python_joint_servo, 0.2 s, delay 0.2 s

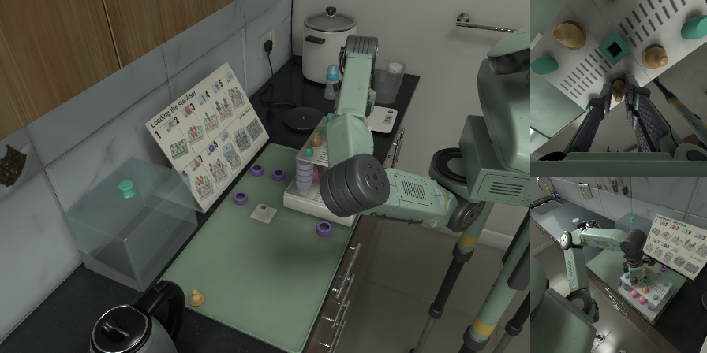R joints -48 117 51 124 45 102 -38, 475 -134 1074, 0 0 -100, -79 -61 0, 18. Torso joints 615. Base. Camera 461 786 1701, 20 -75 -64, -97 -24 -2
arm.servo_j([-0.844, 2.049, 0.890, 2.157, 0.781, 1.783, -0.663])
arm.gripper.move(0.018)
torso.move(0.615)
base.move(0.000, 0.000, 0.000)

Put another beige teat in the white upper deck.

arm.servo_j([-0.846, 2.043, 0.897, 2.169, 0.788, 1.773, -0.666])
arm.gripper.move(0.015)
